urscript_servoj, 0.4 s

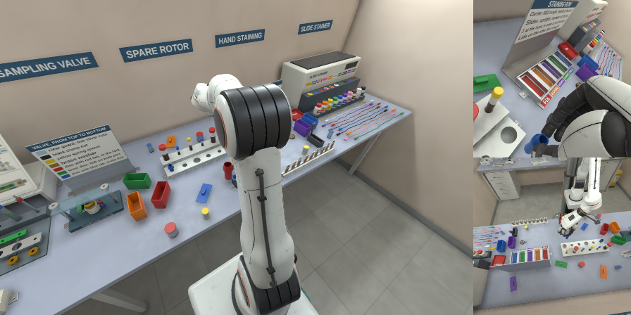R joints 12 17 99 -59 66 71, 626 -234 144, 0 1 -100, 19 -98 0, 18, tips 32 51 178, 31 86 177, 6 95 178, -14 57 94, -31 55 84. Torso joints 433. Base. Head -32 45. Camera 11 113 702, 60 -37 -70, -52 -85 0
servoj([0.2074, 0.3002, 1.7195, -1.0372, 1.1432, 1.2400])
rq_move(221)
set_thumb([0.032, 0.051, 0.178])
set_index([0.031, 0.086, 0.177])
set_middle([0.006, 0.095, 0.178])
set_ring([-0.014, 0.057, 0.094])
set_little([-0.031, 0.055, 0.084])
set_torso([0.433])
set_base([0.000, 0.000, 0.0000])
set_head([-0.5511, 0.7811])

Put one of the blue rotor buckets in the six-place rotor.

servoj([0.2569, 0.1011, 1.9038, -1.0574, 1.2218, 1.2628])
rq_move(249)
set_thumb([0.032, 0.062, 0.175])
set_index([0.030, 0.078, 0.174])
set_little([-0.030, 0.056, 0.084])
set_base([0.000, 0.000, -0.0003])
